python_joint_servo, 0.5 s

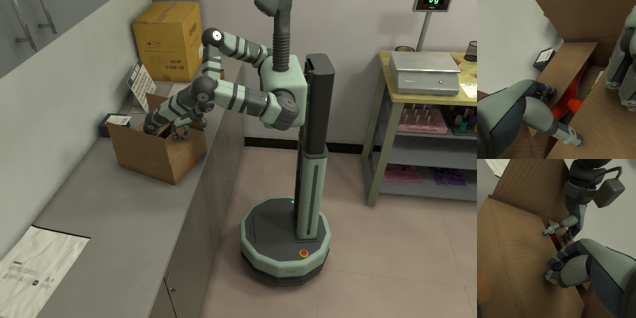R joints 125 -8 50 112 57 28 28, 499 17 936, 22 5 -98, 98 1 22, 11, tips 13 28 104, 17 51 105, 4 51 105, -10 52 102. L joints 119 0 14 73 -16 -20 -30, 614 32 931, -8 -8 -99, -71 70 0, 81, tips 13 10 103, 17 -89 104, 4 -90 105, -11 -90 102. Torso joints 729. Base. Camera 247 1331 1895, 0 -77 -64, -100 4 -4
right.servo_j([2.180, -0.145, 0.870, 1.947, 0.987, 0.490, 0.484])
right.gripper.move(0.011)
right.move_thumb(0.013, 0.028, 0.104)
right.move_index(0.017, 0.051, 0.105)
right.move_middle(0.004, 0.051, 0.105)
right.move_ring(-0.010, 0.052, 0.102)
left.servo_j([2.072, 0.007, 0.246, 1.281, -0.280, -0.342, -0.524])
left.gripper.move(0.081)
left.move_thumb(0.013, 0.010, 0.103)
left.move_index(0.017, -0.089, 0.104)
left.move_middle(0.004, -0.090, 0.105)
left.move_ring(-0.011, -0.090, 0.102)
torso.move(0.729)
base.move(0.000, 0.000, 0.000)

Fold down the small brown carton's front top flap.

right.servo_j([2.385, 0.138, 0.894, 2.041, 0.785, 0.340, 0.096])
right.gripper.move(0.000)
right.move_thumb(0.012, 0.032, 0.104)
right.move_index(0.017, 0.047, 0.105)
right.move_middle(0.004, 0.047, 0.105)
right.move_ring(-0.010, 0.048, 0.102)
left.servo_j([2.066, 0.005, 0.246, 1.274, -0.277, -0.345, -0.523])
left.move_thumb(0.013, 0.011, 0.104)
left.move_index(0.017, -0.088, 0.104)
left.move_middle(0.002, -0.086, 0.106)
